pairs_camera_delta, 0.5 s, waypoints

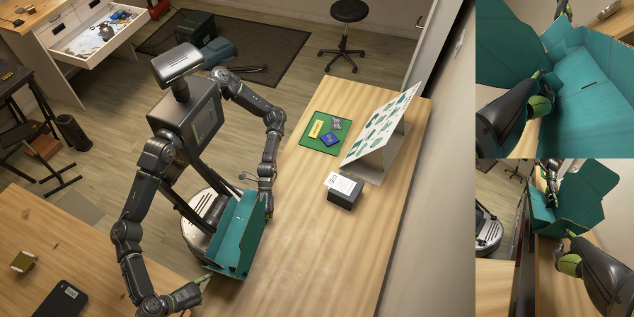R -154 496 1177, 21 53 82, 79 -58 17, 0, tips 31 83 87, 28 148 91, 5 40 64, -10 38 59, -22 38 54. L 97 269 1403, 4 83 55, 15 -55 82, 0, tips 29 -85 80, 31 -146 92, 5 -40 64, -10 -38 58, -22 -38 54. Base. Camera 2138, -11 -60 -79

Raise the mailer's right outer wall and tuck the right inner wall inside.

R: position x=+3 y=-2 z=-1 rotation rx=-0.3 ry=-0.7 rz=-0.6 grip=+1 thumb thumb_x=+0 thumb_y=+0 thumb_z=+0 index index_x=+0 index_y=+4 index_z=-8 middle middle_x=+0 middle_y=+0 middle_z=+0 ring ring_x=+0 ring_y=-1 ring_z=+0 little little_x=+1 little_y=+0 little_z=+0 | L: position x=+2 y=+5 z=+12 rotation rx=+2.2 ry=+0.5 rz=-0.7 thumb thumb_x=+0 thumb_y=+0 thumb_z=+1 index index_x=+1 index_y=+5 index_z=+7 middle middle_x=+0 middle_y=+0 middle_z=+0 ring ring_x=+0 ring_y=+0 ring_z=+0 little little_x=+0 little_y=+0 little_z=+0 | base forward=+0 left=+0 turn_left=+0.0
